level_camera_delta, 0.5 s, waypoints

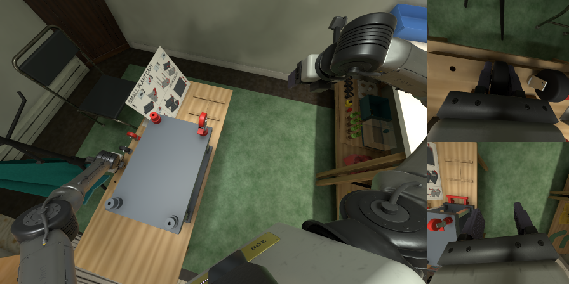R 265 343 327, 1 91 42, 100 0 -2, 58. L -532 814 182, -32 94 9, 27 0 96, 26. Base. Head -29 69. Camera 872, 0 93 36, 100 0 0

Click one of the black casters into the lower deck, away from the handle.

R500500500 L533354469500548501474
